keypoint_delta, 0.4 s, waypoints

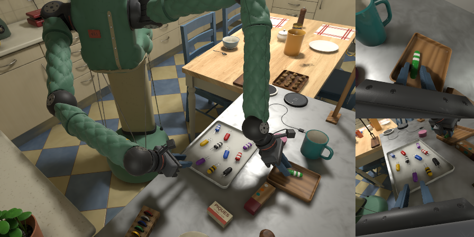R -9 689 571, 68 57 45, 55 1 -84, 28. L 354 732 552, 59 76 -26, -42 1 -91, 28. Camera 1615, -4 65 76, 100 6 0

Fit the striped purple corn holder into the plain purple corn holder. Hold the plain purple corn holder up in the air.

R500500500 L498491500
